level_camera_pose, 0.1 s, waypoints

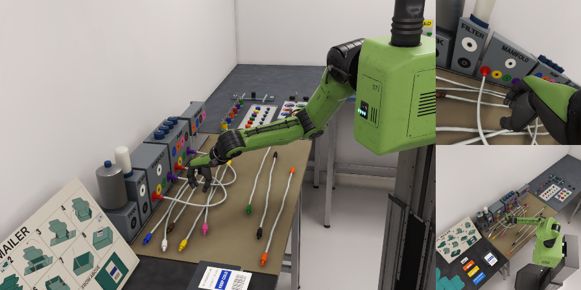R -106 790 1338, -12 99 4, -77 -11 63, 26, tips 15 26 124, 24 67 125, 6 67 125, -10 40 66. Base. Camera 1720, -3 43 90, 100 6 0
R473698584488599504423489563026t500500500i500500500m500500500r500500500 B500500500

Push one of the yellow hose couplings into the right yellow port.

R474697585488599503423489563027i501501500 B485499559
